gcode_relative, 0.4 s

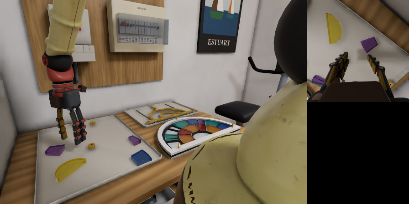R 659 4 59, -1 -1 -100, 96 29 -1, 66. Base. Camera 92 251 361, 57 -76 -30, -80 -60 0

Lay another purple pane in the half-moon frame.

G91 G1 X26.0 Y46.0 Z-8.7 A0.3 B0.1 C23.1 S66.4
